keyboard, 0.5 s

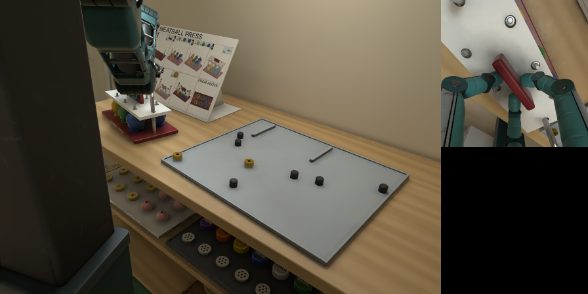R -264 356 1027, 4 100 5, 91 -2 -42, 27, tips 0 -26 150, 15 9 151, -19 11 150. Base. Camera 468, 2 47 88, 100 -3 0

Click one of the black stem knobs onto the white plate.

> z21 thumb 0 -3 0 index 5 2 1 middle -4 2 0
